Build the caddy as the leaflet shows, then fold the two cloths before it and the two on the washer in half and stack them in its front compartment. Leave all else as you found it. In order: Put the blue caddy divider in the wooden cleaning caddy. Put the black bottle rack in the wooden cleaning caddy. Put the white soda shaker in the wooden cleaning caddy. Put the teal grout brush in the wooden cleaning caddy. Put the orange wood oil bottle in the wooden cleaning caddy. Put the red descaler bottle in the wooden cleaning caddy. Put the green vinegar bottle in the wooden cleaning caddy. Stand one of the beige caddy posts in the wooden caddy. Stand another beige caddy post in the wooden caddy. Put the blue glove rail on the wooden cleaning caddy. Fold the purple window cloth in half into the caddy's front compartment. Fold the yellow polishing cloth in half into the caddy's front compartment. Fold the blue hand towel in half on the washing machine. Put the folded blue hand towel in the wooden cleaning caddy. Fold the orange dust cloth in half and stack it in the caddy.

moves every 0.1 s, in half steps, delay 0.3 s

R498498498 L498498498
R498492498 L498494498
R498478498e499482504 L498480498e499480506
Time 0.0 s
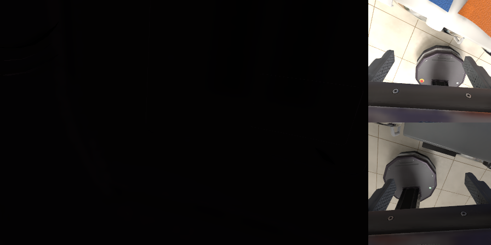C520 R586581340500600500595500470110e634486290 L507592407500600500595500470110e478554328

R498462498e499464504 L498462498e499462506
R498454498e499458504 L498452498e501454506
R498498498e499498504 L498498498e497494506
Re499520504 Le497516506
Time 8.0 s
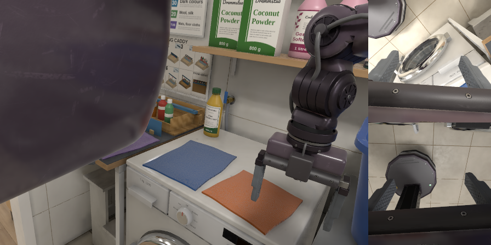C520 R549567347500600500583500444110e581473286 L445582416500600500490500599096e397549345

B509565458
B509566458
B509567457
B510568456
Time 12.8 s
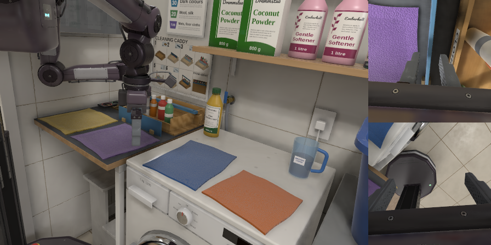C520 R474567415500600500520500402110e453473349 L454597543500600500563500577030e371550514

hold
hold
hold
L498498500500500500470
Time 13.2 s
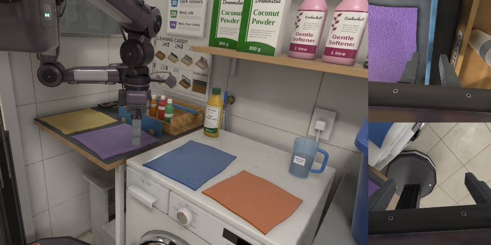C520 R474567415500600500520500402110e453473349 L455601543500600500563500578030e371550513

hold
hold
hold
hold
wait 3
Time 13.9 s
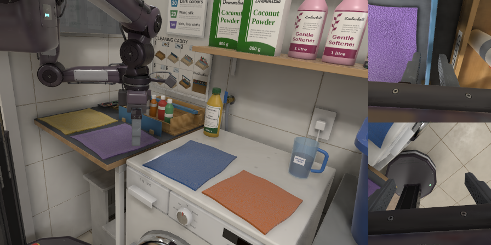C520 R474567415500600500520500402110e453473349 L455601543500600500563500578021e371550513

hold
hold
L498488500
L498476500
L498462502
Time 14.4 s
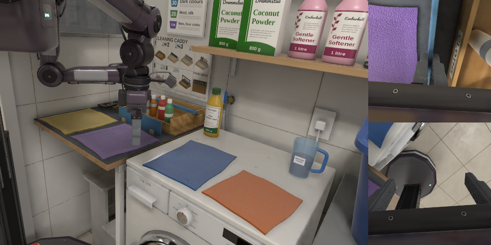C520 R474567415500600500520500402110e453473349 L455600543500600500563500578005e371550513

L498448502502502498500
L500436502507508493500
L501428504511516489500
L503424506512518486500
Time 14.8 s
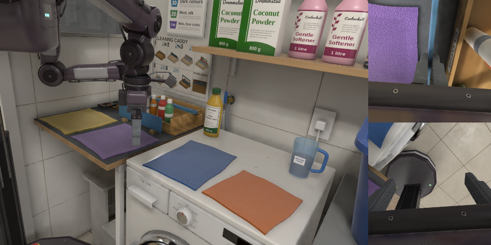C520 R474567415500600500520500402110e453473349 L455593543501600501564499577005e370550516

L503424506512518484500
L505424505514520484500
L505424507514520486500
L512428515513516488500
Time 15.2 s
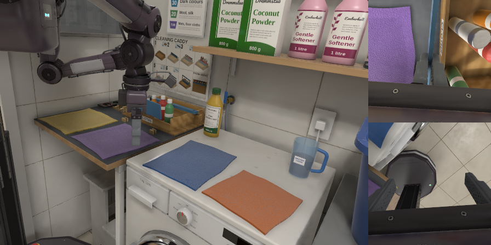C520 R474567415500600500520500402110e453473349 L456578544510599508571487569005e367549521

L520436526509512489500
L529454539501504496500
L539472549498496502500
L543488555495492505500
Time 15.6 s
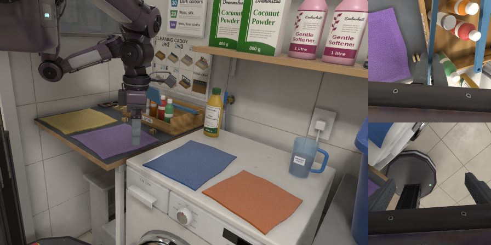C520 R474567415500600500520500402110e453473349 L458562546522596516578473557005e366548527

L542496557493490507500
L540498555493490507500
L540496557493490507500
L540498555493488509500
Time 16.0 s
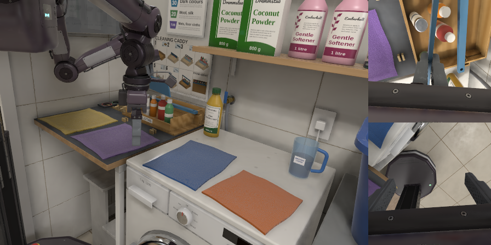C520 R474567415500600500520500402110e453473349 L467557558520597513577476560005e379547529

L542498555493488509500
L542498555493488507500
L542498557493488507500
L542500557493490507500
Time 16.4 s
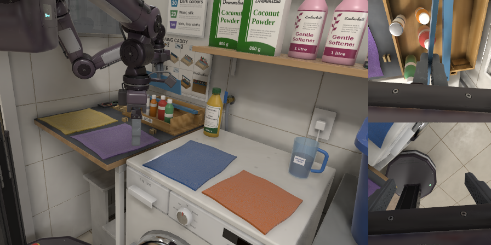C520 R474567415500600500520500402110e453473349 L477557570511599509573486567005e395543533

L539504553493490507500
L535520548495490507500
L530536541497492504500
L517550524498494502500
